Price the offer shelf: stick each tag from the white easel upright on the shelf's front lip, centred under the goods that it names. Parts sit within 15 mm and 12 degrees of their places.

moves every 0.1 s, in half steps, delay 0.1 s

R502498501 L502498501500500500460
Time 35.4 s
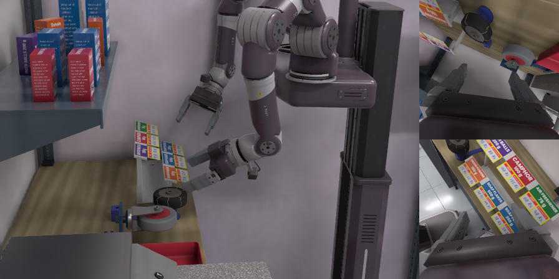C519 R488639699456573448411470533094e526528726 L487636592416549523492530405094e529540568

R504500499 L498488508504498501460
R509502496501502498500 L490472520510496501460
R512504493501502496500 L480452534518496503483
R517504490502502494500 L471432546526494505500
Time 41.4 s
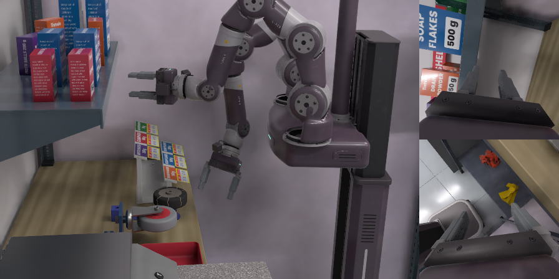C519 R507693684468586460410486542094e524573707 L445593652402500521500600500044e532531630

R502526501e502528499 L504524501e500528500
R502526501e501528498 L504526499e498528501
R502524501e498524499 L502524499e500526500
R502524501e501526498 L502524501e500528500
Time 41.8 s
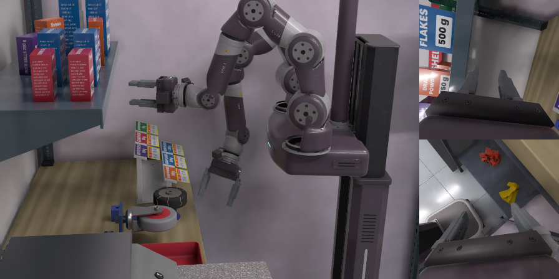C519 R507698685468586460410486542094e524578707 L445598652402500521500600500044e532536630

R502524499e502526499 L502524501e500528500
R501524498e501526498 L502524501e500528500
R500524500e500528500 L502524499e500528500
R502528501e498528499 L502526499e500528500
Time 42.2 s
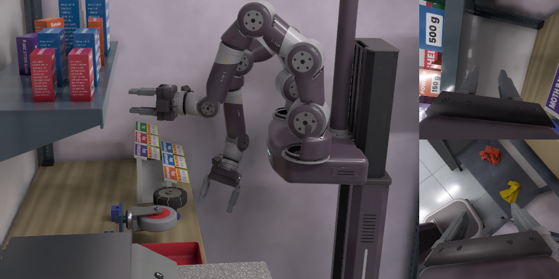C519 R507704684468586460410486542094e524584707 L445604652402500521500600500044e532542630

R502526501e501528498 L504524501e500528500
R502526501e502528499 L502524501e499528502
R502526501e501528498 L502524499e498528499
R502526501e498526499 L502526499e500528500
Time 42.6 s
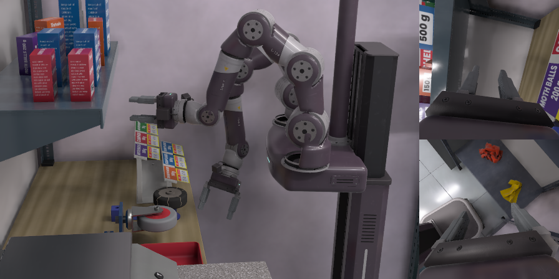C519 R507710685468586460410486542094e524590707 L445610652402500521500600500044e532548630

R502526501e501528498 L502526501e500528500
R502526501e500526500 L502526501e500528500
R500524500e501526498 L504524501e500526500
R501522498e501524498 L504522499e500526500
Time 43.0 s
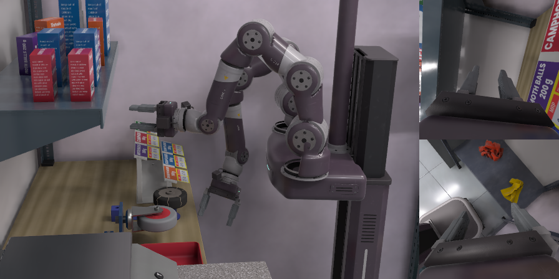C519 R507716685468586460410486542094e524596707 L445616652402500521500600500044e532554630

R502522499e501524498 L502522499e500524500
R502522501e501524498 L502522501e500524500
R502518501e502520501 L502516501e504522499
R502510501e504512499 L502508501e509516496
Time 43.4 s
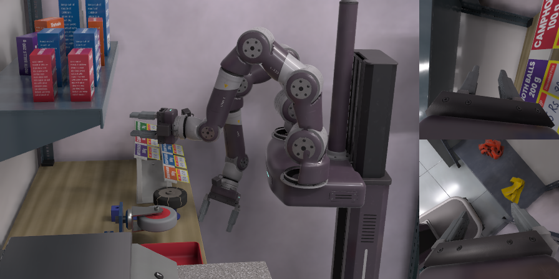C519 R507721684468586460410486542094e524601707 L445621652402500521500600500044e532559630

hold
hold
hold
R500500500
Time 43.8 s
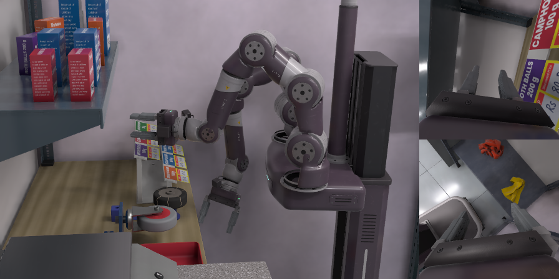C519 R507722684468586460410486542094e524603707 L445622652402500521500600500044e533561630

Re501502498 Le500502500
hold
L502498499
B499502497
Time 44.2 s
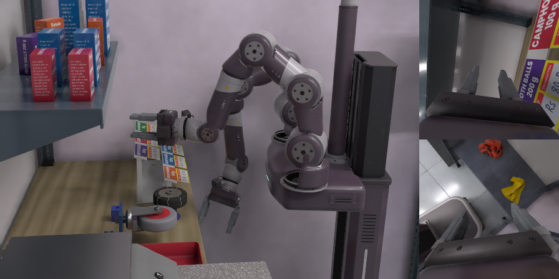C519 R507722684468586460410486542094e524603707 L445622652402500521500600500044e533561630

B495509486
B490519469
B486529453
B483536442
